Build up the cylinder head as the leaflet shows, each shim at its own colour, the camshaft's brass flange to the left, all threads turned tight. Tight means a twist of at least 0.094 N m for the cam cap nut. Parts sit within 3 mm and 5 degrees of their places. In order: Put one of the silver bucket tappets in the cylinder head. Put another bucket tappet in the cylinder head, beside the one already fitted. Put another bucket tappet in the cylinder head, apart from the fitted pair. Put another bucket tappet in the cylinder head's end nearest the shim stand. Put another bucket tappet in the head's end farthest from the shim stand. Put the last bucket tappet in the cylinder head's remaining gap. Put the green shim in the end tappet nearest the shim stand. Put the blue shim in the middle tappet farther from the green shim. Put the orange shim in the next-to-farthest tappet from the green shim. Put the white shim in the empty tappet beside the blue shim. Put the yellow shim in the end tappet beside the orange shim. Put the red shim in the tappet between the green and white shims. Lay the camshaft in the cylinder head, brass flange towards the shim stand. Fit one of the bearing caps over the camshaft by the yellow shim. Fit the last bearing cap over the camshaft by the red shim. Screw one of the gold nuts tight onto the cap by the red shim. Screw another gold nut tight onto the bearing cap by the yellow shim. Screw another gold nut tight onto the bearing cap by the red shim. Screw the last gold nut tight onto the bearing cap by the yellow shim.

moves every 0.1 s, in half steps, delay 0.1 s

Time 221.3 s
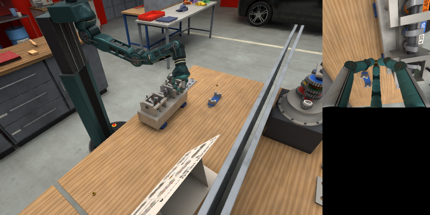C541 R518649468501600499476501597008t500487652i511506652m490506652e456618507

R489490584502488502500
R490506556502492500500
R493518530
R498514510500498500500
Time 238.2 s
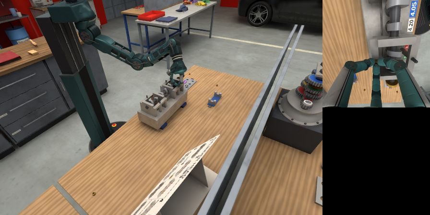C541 R516655485500600500477500597007t500487652i511506652m492505652e454626515

R496500500500536500500
R496500498500534502500
R494500496500522502500t500527484i472483478m525485479
R492500494i473483479m523486480
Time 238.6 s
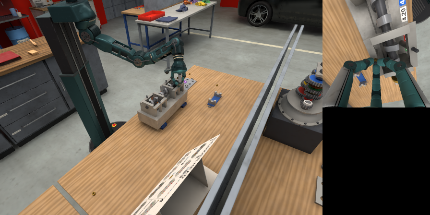C541 R517655485500600500498500600005t500485653i509505651m495503651e457623516

Ri474483479
Ri474482478m522486480
Rt500521488i479486485m517489486
R490498494t500508497i493495496m506496496
R490496494t500499500i501500500m500500501
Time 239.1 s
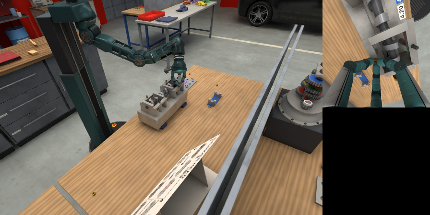C541 R517655485501600500500500600007t500484653i510506652m494504651e457622516

Rt500499500m499500500
Rt500499499i501501499m499500499
Rt500499499i502501499m500500498
Rt500496499i504502500m497502498
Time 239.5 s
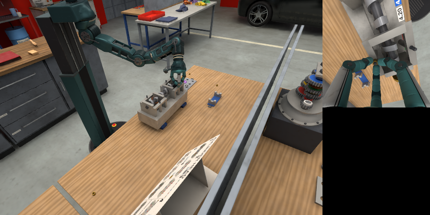C541 R516655485500600500500500600013t500482653i512507651m489506652e457623515

Rt500497500i504502501m495503499
R500500498t500499500m494504500
Rt500502500i502501501
R500500500500494500500m498501501
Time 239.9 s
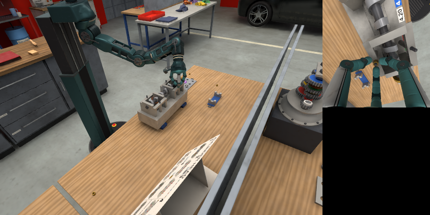C541 R516655484500600500500500600021t500480653i515509652m483510652e457623515

R500500500500474500500
R500500500500450500500
R500500500500438500500
R500500500500442500500
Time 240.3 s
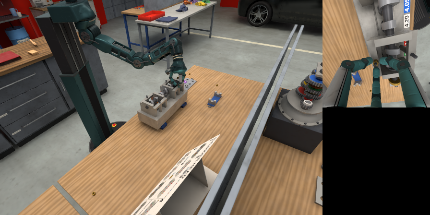C541 R516655484500600500464500593021t500481653i516509652m483510652e454628515

R500500500500464500500
hold
hold
hold
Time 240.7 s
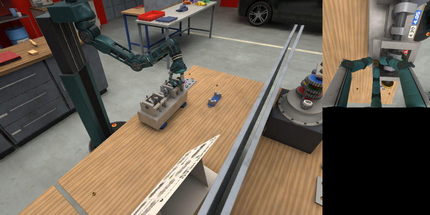C541 R516655484500600500454500589021t500481653i516509652m483510652e452629514

hold
Rt500505500i496498500m504498500
R500502500
R500504500t500505500i496498500m504498500
Rt500505500i496498500m504497500
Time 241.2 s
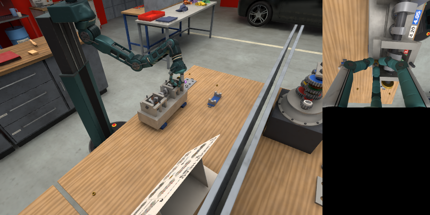C541 R516655484500600500454500589013t500485653i512507652m486508652e452630514

Rt500500499i496498500m504497500
Rt500499499i500500499m504497500
R500502502t500507497i494497497m506497497
Rt500517492i483490489m516490489
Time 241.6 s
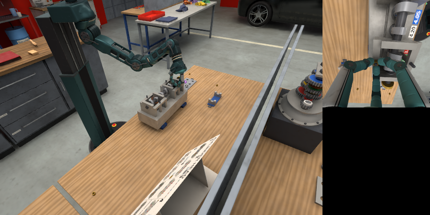C541 R516655484500600500455500589010t500486652i511507652m489506653e452630514

Rt500525487i473484480m525485480
Rt500521489i477486484m522487484
Rt500519490i479487485m520488486
R500500502500502500500i479487485
R500500502500512500500t500521488i476486483m523487483
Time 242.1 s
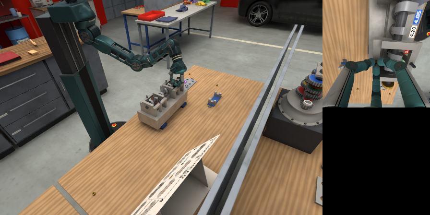C541 R516655484500600500455500589007t500488652i510506652m490506652e452630514

R500500500500524500500t500523486i473484480m525485480
R500500502500530500500t500526484i471483476m528484477
R498500502500532500500i471482476
R498500502500532500500t500525484
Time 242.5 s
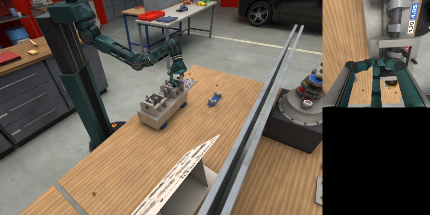C541 R516655484500600500474500596007t500488652i510506652m490506652e454627515

R498500502500532500500
R498500502502534500500
R498500502502532500500
R498500502500520500500
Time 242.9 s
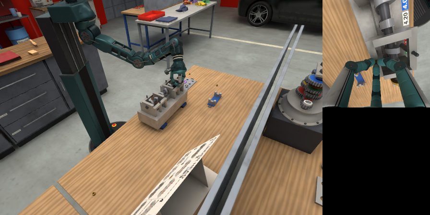C541 R516655484500600500494500600007t500488652i510506652m490506652e456624515

hold
hold
R498498502t500520489i477486484m522487484
R498496502t500507497i492495496m508495496
Rt500499500i501500500m499500500
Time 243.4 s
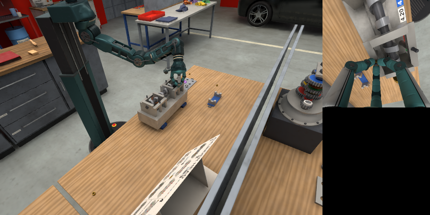C541 R516655484500600500499500600008t500487653i511506652m490506652e456623515

R498496500
Rt500499499i501501499m499501499
Rt500499499i502501499m498501499
R500498500t500497499i504502500m496502500
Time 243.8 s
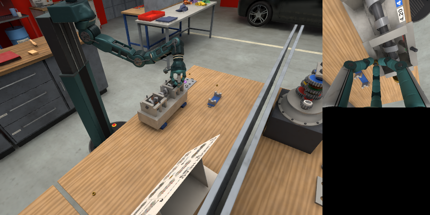C541 R516655484500600500499500600013t500484653i512507652m488507652e456623515

Rt500496499m495503500
Rt500498500m497502501
R500498500t500496500i505503500m495503500
R500494500t500495500i505503500m495503500
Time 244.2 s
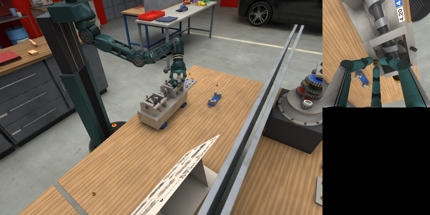C541 R516655485500600500499500600022t500480652i517510652m483510652e457623515

R500480500
R498464498500502500500
R488448488
R473438471500498500500
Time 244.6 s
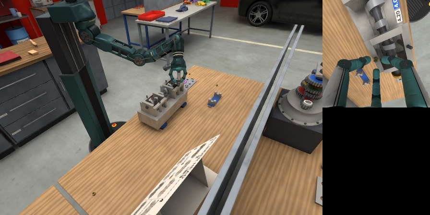C541 R514646483500600500500500600032t500476652i521512652m479512652e458620514

R454444452500492500500
R438462434500486502500
R429482423502484502500
R425496419502486500500
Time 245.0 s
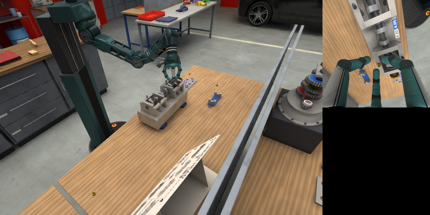C541 R501639468500600500490500600032t500476652i521512652m479512652e454623505

R425506419500492500500
R425514419498502502500
R427518421500512502500
R427522421500520500500
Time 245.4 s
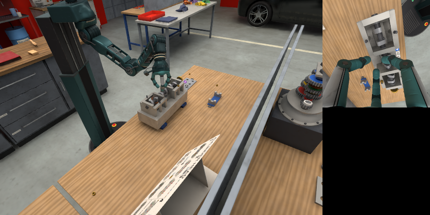C541 R486641453500600500492500600032t500476652i521512652m479512652e444629495

R431522425500528500500
R436522434500534500500
R440522436500536500500
R436526434498536502500
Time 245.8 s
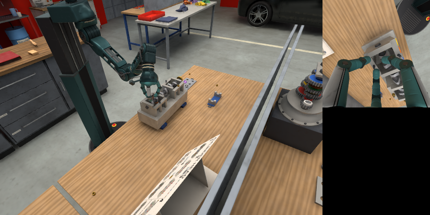C541 R472646437501600501516499599032t500476652i521512652m479512652e437632486

R432528430498530502500
R431532425500522500500
R429534423500516500500
R429538425500512500500
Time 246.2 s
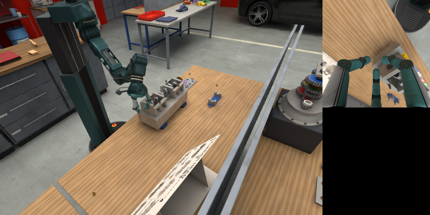C541 R457653421500600501533500594032t500476652i521512652m479512652e428633479

R431542425498510500500
R431544427498510500500
R434550432498512500500
R436556432500512500500
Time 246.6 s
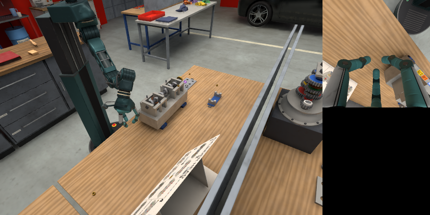C541 R440665404500600500542500591032t500476652i521512652m479512652e418634472

R442564438500510500500
R450572446498510500500
R461576461498510500500
R477570475498510500500
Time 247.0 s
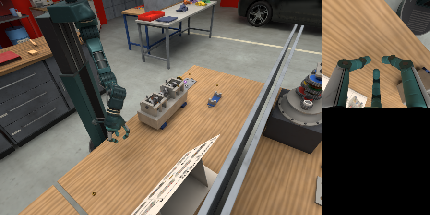C541 R430680393500600501549499587032t500476652i521512652m479512652e412633468

R490550488
R498524496
hold
hold
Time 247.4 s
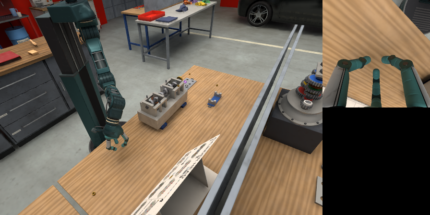C541 R429685392500600500550500586032t500476652i521512652m479512652e411632467

hold
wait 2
R502498500
hold
hold
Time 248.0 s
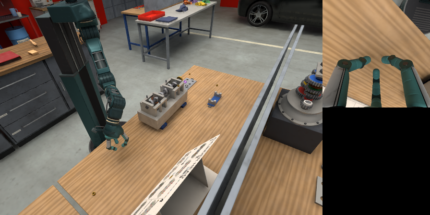C541 R430685392500600500550500586032t500476652i521512652m479512652e411632467

R500500500
hold
B501500500
B505500495
B514500486
B524499473
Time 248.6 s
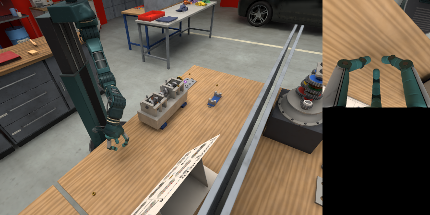C541 R431685392501600500550500586032t500476652i521512652m479512652e414632467

R504504498 B534498458
R502504498500502502500 B542497447
B549496441
R500500498 B556495436
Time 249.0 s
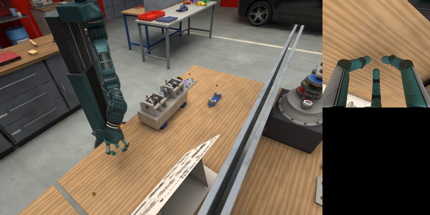C541 R430685381500600500561500579032t500476652i521512652m479512652e422632458

B562495433
B566494431
B568494429
B569493430
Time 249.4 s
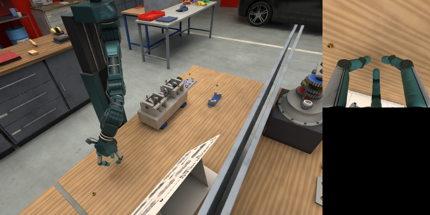C541 R425685364500600500576500565032t500476652i521512652m479512652e432632441

B568494432
B566494435
B562494441
B558495446
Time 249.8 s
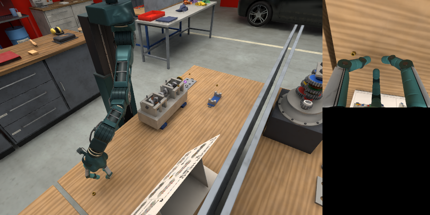C541 R416685347500600500589500546032t500476652i521512652m479512652e440632422

B552496454
R500500500 B544496461
B535497468
B526497478
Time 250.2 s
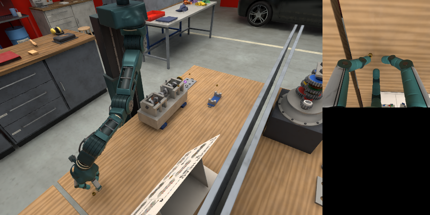C541 R411685338500600500594500535032t500476652i521512652m479512652e443632408

B517498488
R500498503 B508498497
hold
hold
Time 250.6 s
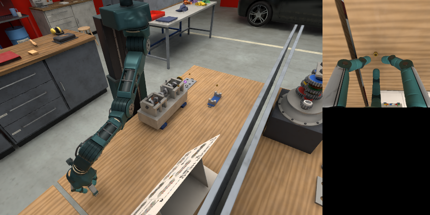C541 R411685335500600500594500534032t500476652i521512652m479512652e445632405

R500498503
hold
hold
hold
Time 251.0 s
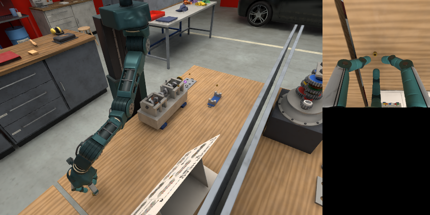C541 R410685336500600500594500533032t500476652i521512652m479512652e445632405

hold
hold
R496516501 B500500500
R493534501
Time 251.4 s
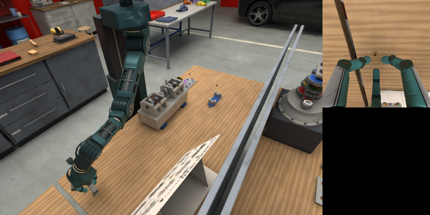C541 R410687336500600500594500533032t500476652i521512652m479512652e444632405

R493538501
R497532500
R500518500
R500506500
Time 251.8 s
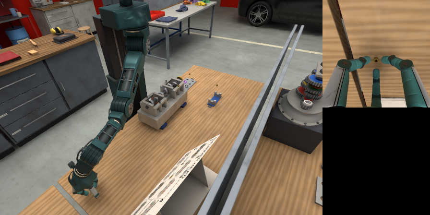C541 R409693336500600500594500533032t500476652i521512652m479512652e444632405

hold
hold
R500510500t500502500i498499500m502499500
R500520500t500504500i496498500m504498500
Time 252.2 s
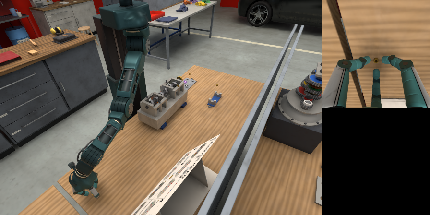C541 R409695336500600500594500533030t500477652i520511652m480512652e444632405

R500518500
R500512500t500504500i496498500m504498500
Rt500504500i496498500m504498500
Rt500504500i496498500m504498500
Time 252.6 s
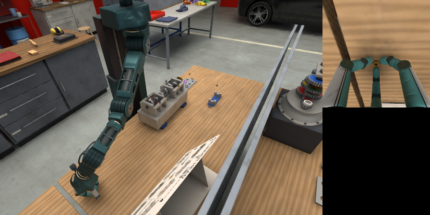C541 R409697336500600500594500533019t500482652i515509652m484509652e444631405

Rt500504500i496498500m504498500
Rt500504500i496498500m504498500
Rt500504500i496498500m504498500
Rt500504500i496498500m504498500
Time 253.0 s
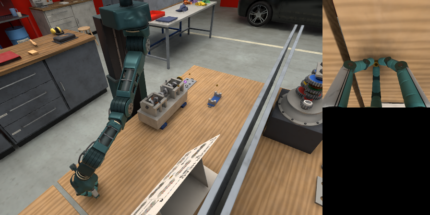C541 R409697336500600500594500533011t500486652i512507653m488507653e444631405

Rt500500499i499499499m501499499
Rt500503498i495497497m505497497
Rt500506496i491495494m509495494
R500498500t500508496i489494494m511494494
R500478500500498500500
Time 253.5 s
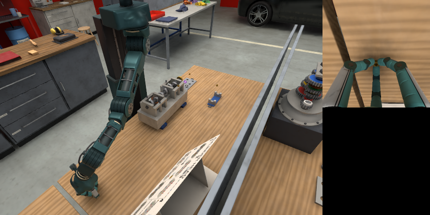C541 R409697336500600500594500533009t500487651i510506652m489506652e444631405

R502456499500494500500t500507497
R503434500500488500500
R504416502500484500500
R508402501500482500500
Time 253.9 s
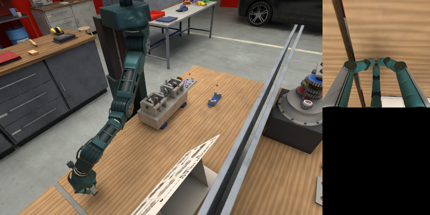C541 R409686336500600500592500539008t500487651i510506652m489506652e444634406

R516396501502480499500
R527396502502478499500
R540402502500478500500
R563424506500478500500
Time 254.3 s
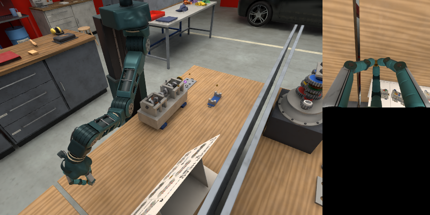C541 R414664336500600500585500553008t500487651i510506652m489506652e445631404

R583446509502478499500
R598470512502478499500
R605486515502478499500
R606496519502478499500
